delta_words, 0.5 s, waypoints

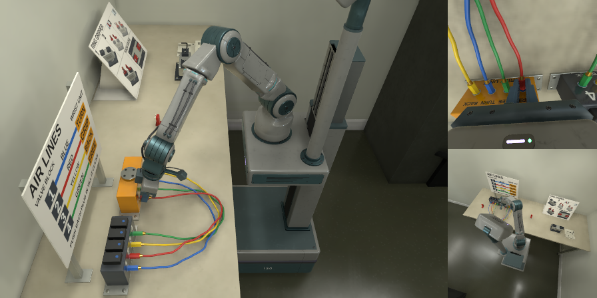R -222 918 682, -30 95 -1, 4 0 -100, 12. Base. Camera 976, 3 71 70, 100 -4 0

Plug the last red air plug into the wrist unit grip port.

R left 10 tipleft 1 close 12 B500500500
